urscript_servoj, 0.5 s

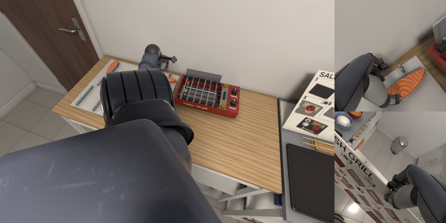R joints -4 124 7 125 93 -68 85, 417 -375 384, -16 14 -98, 73 -65 -21, 0, tips 15 39 124, 21 54 125, 4 50 126, -12 47 121, -27 50 109. L joints -8 32 61 78 27 -65 -8, 269 752 75, 0 0 -100, -62 -78 0, 37, tips 15 -11 125, 16 -82 126, 6 -43 74, -10 -40 66, -21 -39 60. Torso joints 847. Base. Head 73 56. Camera 72 67 696, 17 53 -83, 95 -30 0
servoj([-0.0757, 2.1657, 0.1177, 2.1889, 1.6260, -1.1887, 1.4833]) # right
rq_move(255) # right
set_thumb([0.015, 0.039, 0.124]) # right
set_index([0.021, 0.054, 0.125]) # right
set_middle([0.004, 0.050, 0.126]) # right
set_ring([-0.012, 0.047, 0.121]) # right
set_little([-0.027, 0.050, 0.109]) # right
servoj([-0.1480, 0.5506, 1.0642, 1.3609, 0.4765, -1.1267, -0.1348]) # left
rq_move(158) # left
set_thumb([0.015, -0.011, 0.125]) # left
set_index([0.016, -0.082, 0.126]) # left
set_middle([0.006, -0.043, 0.074]) # left
set_ring([-0.010, -0.040, 0.066]) # left
set_little([-0.021, -0.039, 0.060]) # left
set_torso([0.847])
set_base([0.000, 0.000, 0.0000])
set_head([1.2655, 0.9780])

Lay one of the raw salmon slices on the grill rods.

servoj([-0.0717, 2.1665, 0.1181, 2.1908, 1.6283, -1.1911, 1.4833]) # right
set_thumb([0.013, 0.056, 0.118]) # right
set_index([0.020, 0.044, 0.121]) # right
set_middle([0.004, 0.046, 0.124]) # right
set_ring([-0.012, 0.045, 0.120]) # right
set_little([-0.027, 0.049, 0.109]) # right
servoj([-0.1038, 0.4901, 1.0258, 1.3190, 0.3718, -1.0415, -0.0490]) # left
rq_move(159) # left
set_thumb([0.015, -0.012, 0.124]) # left
